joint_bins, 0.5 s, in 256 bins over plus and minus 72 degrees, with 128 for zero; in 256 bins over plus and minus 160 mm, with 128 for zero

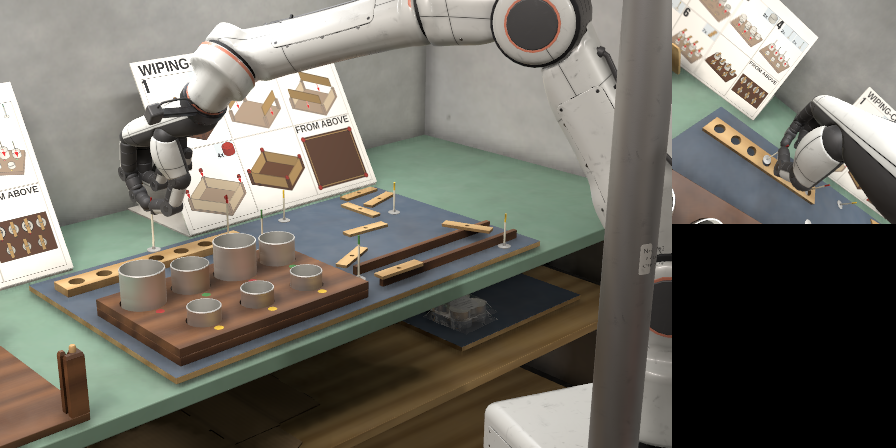R joints -48 23 83 -37 40 28, 588 523 897, 10 5 -99, 89 44 11, 0, tips 24 56 154, 26 76 156, 9 62 104, -14 57 92, -30 56 83. Torso joints 322. Base. Camera -908 773 1413, 89 -32 -34, -34 -94 -1

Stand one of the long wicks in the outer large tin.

111 117 133 110 148 146 0 128 130 128 128 127 127 128 128 123 128 128 123 128 129 124 128 128 128 128
